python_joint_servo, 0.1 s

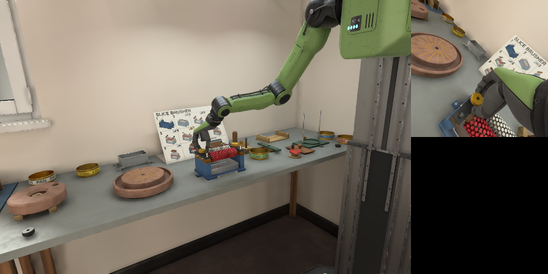R joints -2 35 89 -74 71, 428 -475 126, -1 -1 -100, 41 -91 0, 31, tips 14 23 124, 24 69 125, 6 69 125, -10 40 62. Torso joints 893. Base. Camera 829 452 438, -40 -88 -25, -90 42 -5
arm.servo_j([-0.030, 0.612, 1.556, -1.286, 1.236])
arm.gripper.move(0.031)
arm.move_thumb(0.014, 0.023, 0.124)
arm.move_index(0.024, 0.069, 0.125)
arm.move_middle(0.006, 0.069, 0.125)
arm.move_ring(-0.010, 0.040, 0.062)
torso.move(0.893)
base.move(0.000, 0.000, 0.000)

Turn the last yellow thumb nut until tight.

arm.servo_j([-0.161, 0.666, 1.614, -1.000, 1.010])
arm.move_thumb(0.014, 0.023, 0.125)
arm.move_index(0.024, 0.070, 0.126)
arm.move_middle(0.006, 0.070, 0.124)
arm.move_ring(-0.010, 0.041, 0.065)
